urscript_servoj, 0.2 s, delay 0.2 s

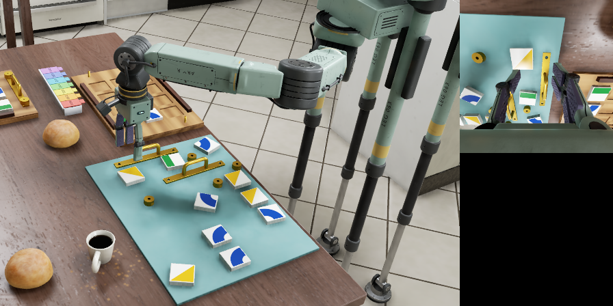R joints -38 105 93 90 75 87 -50, 774 -76 78, 0 0 -100, -2 -100 0, 59. Torso joints 573. Base. Camera 1369 1023 986, -51 -63 -59, -82 57 11
servoj([-0.6581, 1.8289, 1.6188, 1.5710, 1.3130, 1.5226, -0.8775])
rq_move(129)
set_torso([0.573])
set_base([0.000, 0.000, 0.0000])

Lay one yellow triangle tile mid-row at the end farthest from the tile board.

servoj([-0.6908, 1.7928, 1.6522, 1.5334, 1.3461, 1.4974, -0.8095])
set_base([0.000, 0.000, -0.0001])
